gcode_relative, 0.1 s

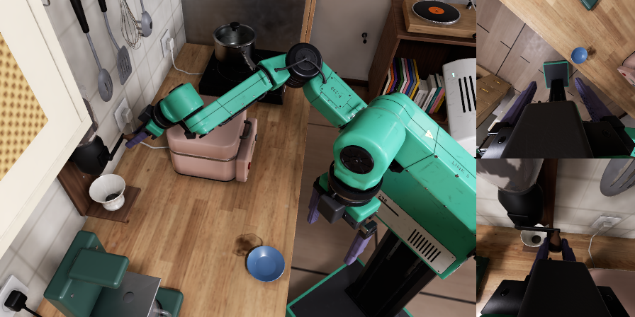R 554 -568 254, 50 -50 -71, -71 -71 0, 23. L 390 -23 402, 0 0 -100, 0 -100 0, 80. Camera 684 138 949, -36 -54 -76, -84 55 0

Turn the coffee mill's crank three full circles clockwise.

T1 G91 G1 X0.0 Y0.0 Z0.0 A0.0 B0.0 C0.0 S19.4
